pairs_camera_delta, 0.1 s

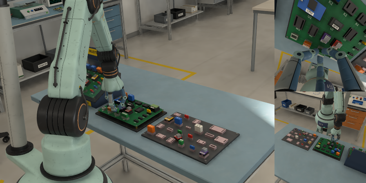R -93 69 1489, 11 90 41, 71 21 -67, 10, tips 0 -13 146, 11 6 146, -12 7 146. Base. Camera 740, -9 -90 -43

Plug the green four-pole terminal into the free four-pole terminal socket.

position x=+1 y=+4 z=+3 grip=-10 thumb thumb_x=+0 thumb_y=+10 thumb_z=-5 index index_x=-15 index_y=-7 index_z=-9 middle middle_x=+16 middle_y=-8 middle_z=-10 | base forward=+0 left=+0 turn_left=+0.0
